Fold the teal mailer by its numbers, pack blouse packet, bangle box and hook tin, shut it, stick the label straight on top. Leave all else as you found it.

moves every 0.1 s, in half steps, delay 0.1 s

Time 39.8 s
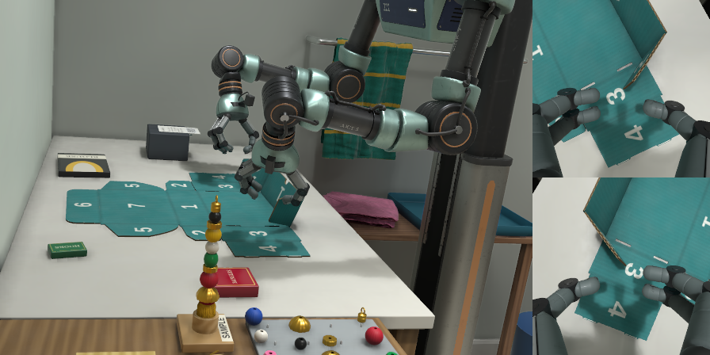C515 R490592654520589460420491441046t500468630i512531631m488531630e557546695 L511592566500589545598509483046t500532630i512469631m488469631e588546559

R455502512518596480500 L463500468495404473500
R456508500518594478500 L460508482493406471500
R455514486518594476500 L454514494493406471500
R454518478520594476500 L448518501493406471500
R454520472520594476500 L447520505493406469500
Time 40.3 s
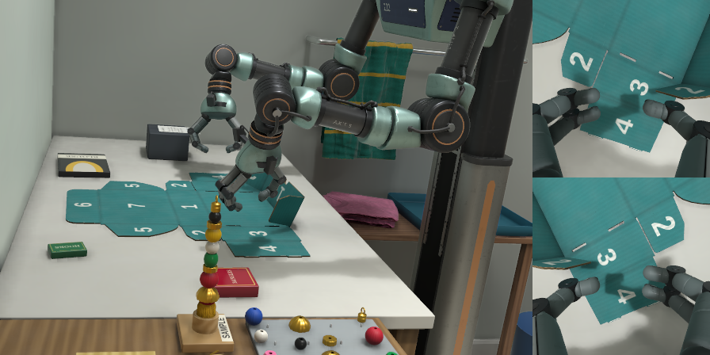C515 R477594655505593465404514523046t500468630i512531631m488531630e552545694 L499594560489594533576486564046t500532630i512469631m488469631e584546559

R454520472520596476500 L445520505493404469500
R454520472520596476500 L445520505493404469500
R456518474518590478500 L449518503493410471500
R462514478516576481500 L457514504494424477500
R471510483513558485500 L468510503496442484500
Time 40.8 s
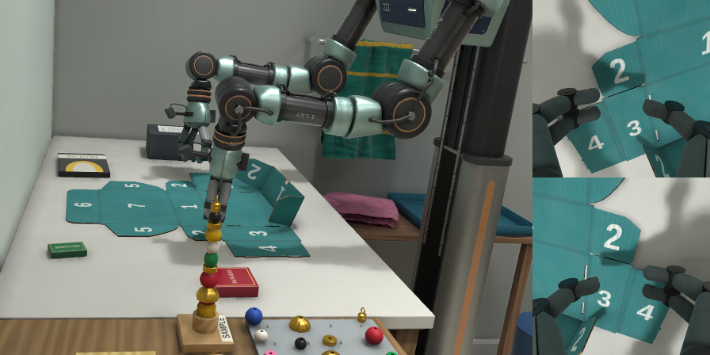C515 R465600648503598479458520589046t500468630i512531631m488531630e542542680 L485600561494598519498481598046t500532630i512469631m488469631e568542566

R489504493507532493500 L486504503497468490500
hold
hold
R502496500
hold
